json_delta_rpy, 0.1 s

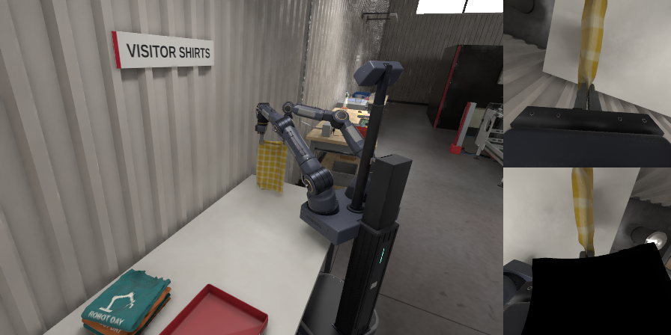R 538 51 370, 0 1 -100, 76 -65 0, 3. L 637 165 354, 0 0 -100, -76 65 0, 3. Base. Camera -775 1093 889, 79 -48 -39, -51 -86 4

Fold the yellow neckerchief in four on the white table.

{"right": {"position": {"x": 0.9, "y": -1.2, "z": 1.3}, "grip": 0.05}, "left": {"position": {"x": 0.7, "y": -0.7, "z": 0.8}}}
